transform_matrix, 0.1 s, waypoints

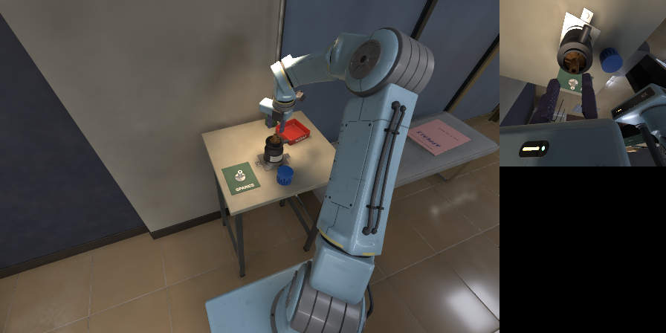R 572 -160 165, 0 0 -100, -80 -60 0, 36. Base. Camera 13 157 680, 63 -23 -75, -35 -94 0
matrix: 0.598 -0.802 -0.002 0.572 -0.802 -0.598 0.001 -0.160 -0.002 0.001 -1.000 0.165; gripper: 0.036
base: 0.000 0.000 0.000

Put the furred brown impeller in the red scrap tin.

matrix: 0.598 -0.801 -0.001 0.573 -0.801 -0.598 0.000 -0.158 -0.001 0.001 -1.000 0.146; gripper: 0.027
base: 0.001 0.000 0.000
